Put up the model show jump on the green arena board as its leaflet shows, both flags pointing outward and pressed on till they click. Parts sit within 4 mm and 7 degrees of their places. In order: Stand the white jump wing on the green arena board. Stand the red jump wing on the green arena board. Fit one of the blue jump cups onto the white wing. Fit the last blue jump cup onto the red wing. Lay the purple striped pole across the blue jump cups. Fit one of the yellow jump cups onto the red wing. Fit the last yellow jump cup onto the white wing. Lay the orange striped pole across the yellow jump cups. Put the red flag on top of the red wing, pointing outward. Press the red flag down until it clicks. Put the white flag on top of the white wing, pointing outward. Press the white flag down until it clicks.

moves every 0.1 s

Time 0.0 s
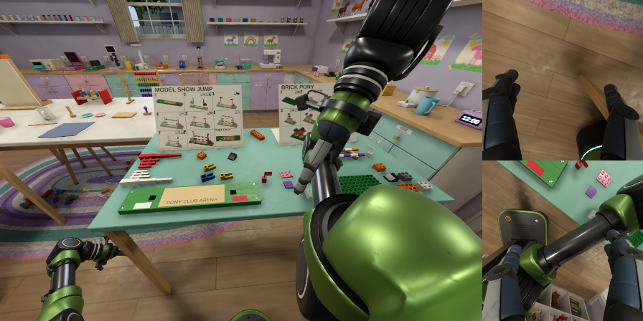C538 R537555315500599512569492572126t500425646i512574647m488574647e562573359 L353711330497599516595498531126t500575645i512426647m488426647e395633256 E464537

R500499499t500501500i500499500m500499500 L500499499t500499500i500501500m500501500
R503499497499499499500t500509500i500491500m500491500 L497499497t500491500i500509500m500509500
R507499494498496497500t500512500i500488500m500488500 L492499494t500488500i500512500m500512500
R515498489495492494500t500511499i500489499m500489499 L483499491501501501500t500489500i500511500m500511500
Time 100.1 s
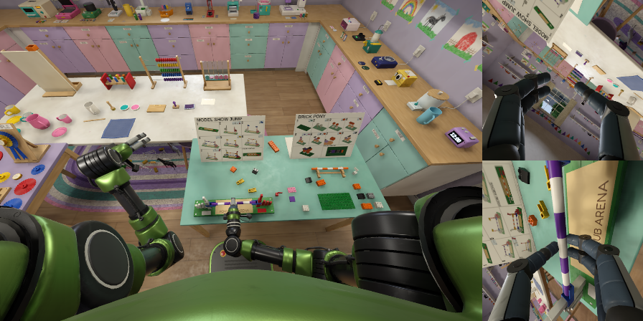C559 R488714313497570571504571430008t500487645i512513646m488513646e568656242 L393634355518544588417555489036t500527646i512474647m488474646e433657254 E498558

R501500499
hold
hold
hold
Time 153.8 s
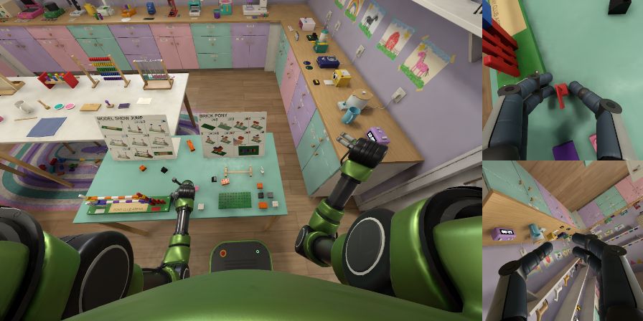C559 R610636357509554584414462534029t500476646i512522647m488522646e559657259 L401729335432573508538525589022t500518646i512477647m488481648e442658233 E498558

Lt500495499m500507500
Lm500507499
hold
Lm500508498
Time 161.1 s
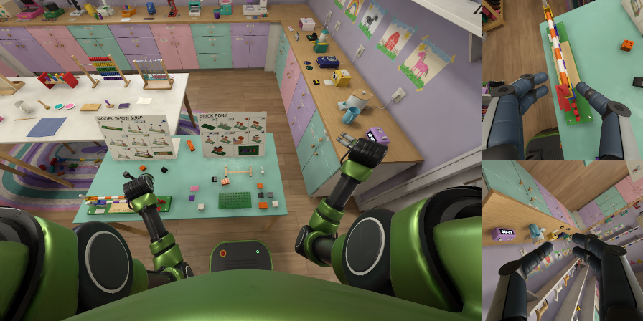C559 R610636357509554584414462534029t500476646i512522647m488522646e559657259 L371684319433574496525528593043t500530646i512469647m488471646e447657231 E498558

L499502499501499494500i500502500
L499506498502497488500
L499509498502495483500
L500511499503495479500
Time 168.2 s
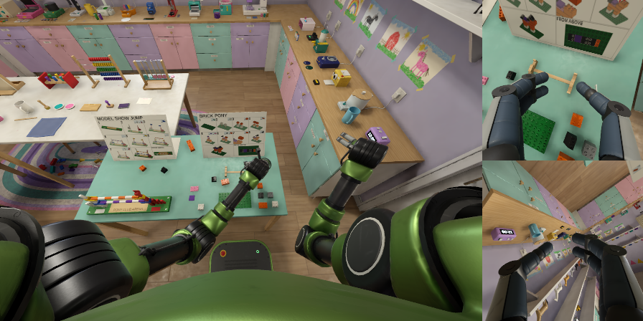C559 R610636357509554584414462534029t500476646i512522647m488522646e559657259 L515696364467578554594520529042t500530646i512471647m488471646e459654262 E498558

L547551515504512506500
L542550513503511505500
L532545511502508504500
L522538508502506502500
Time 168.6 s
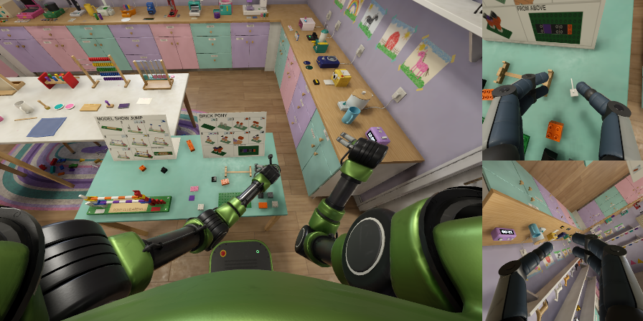C559 R610636356509554584414462534029t500476646i512522647m488522646e558657259 L529713368468573560595526519042t500530646i512471647m488471646e470648270 E498558

L511527504
L503517501
L500508500
L498503499500500500500
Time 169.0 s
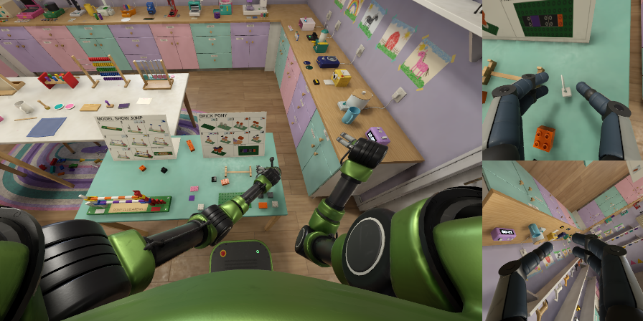C559 R610636356509554584414462534029t500476646i512522647m488522646e558657259 L531719369470573562595525517042t500530646i512471647m488471646e474646274 E498558

hold
hold
R499499499
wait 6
L499501500500503500500t500495499i500505500m500504500
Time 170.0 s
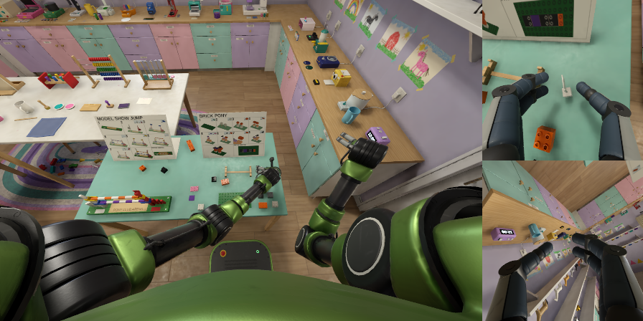C559 R610636356509554584414462534029t500476646i512522647m488522646e558657259 L531720369470573562595526517042t500530646i512471647m488471646e474646274 E498558

L500504500500506499500
L500511499500508499500t500496500i500505500m500504500
L500517499500507499500t500499500i500501500m500501500
L499519499500505500500t500494499i500504499m500504499
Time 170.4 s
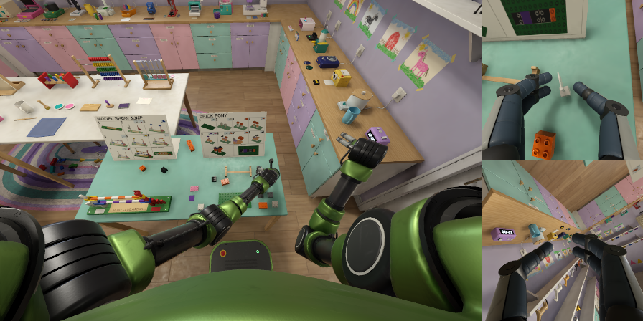C559 R610636356509554584414462534029t500476646i512522647m488522646e559657259 L532724369475573564596525509033t500525645i512476647m488475646e473646274 E498558

L499518499t500498500i500502500m500501500
L500513499t500493498i500506499m500505499
L500508499t500502501i500499501m500500501
L500504499t500503501
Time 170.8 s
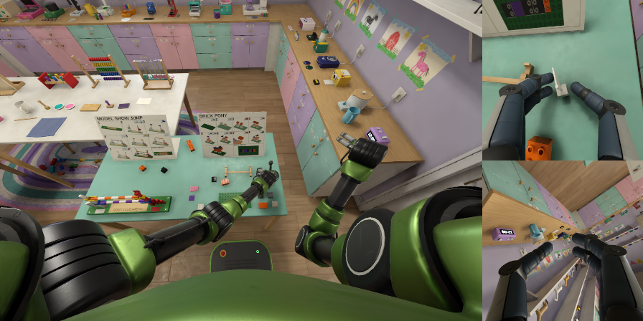C559 R610636356509554584414462534029t500476646i512522647m488522646e558657259 L532729369476573564596525507027t500522645i512479646m488477646e474644276 E498558

hold
Li500499500
L499499499
hold
Lt500492500m500506500
Lm500505501
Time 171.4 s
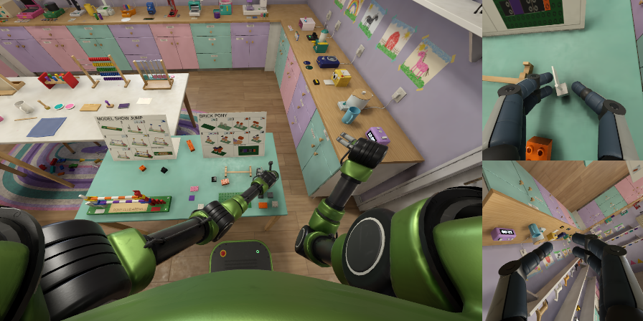C559 R610636356509554584414462534029t500476646i512522647m488522646e558657259 L532729369476573564596525507026t500521646i512477647m488479647e475644277 E498558

Lt500492500m500505501
Lt500495500m500506500
Lm500507499
Lm500506499
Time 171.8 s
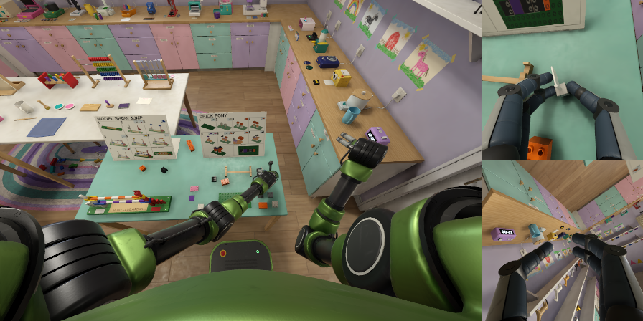C559 R610636356509554584414462534029t500476646i512522647m488522646e558657259 L532729369476573564596525507017t500515646i512477647m488485647e475644277 E498558

Lm500507499
Lt500498499m500508498
Lm500508498
Lt500496498m500509497
Lt500495498m500510497
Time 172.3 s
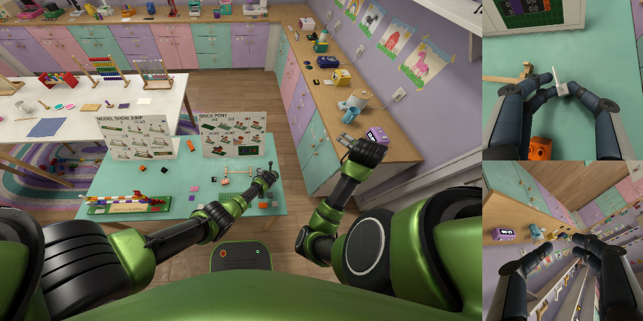C559 R610636356509554584414462534029t500476646i512522647m488522646e558657259 L532729369476573564596525507016t500516646i512477647m488487647e475644277 E498558

Lt500494498m500510496
hold
L499499499
L499498499
L499495499
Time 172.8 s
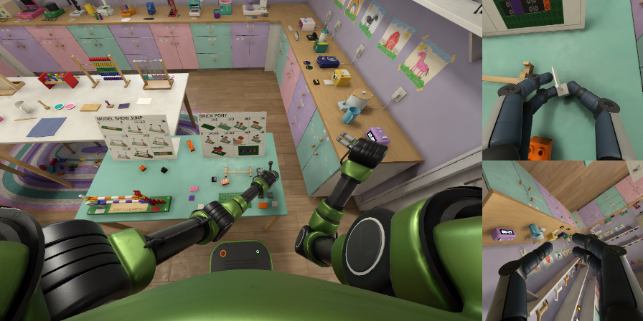C559 R610636356509554584414462534029t500476646i512522647m488522646e558657259 L532729369476573564596525507016t500515646i512477647m488488647e475644277 E498558

L499490499
L499482499
L499477499
L499477499
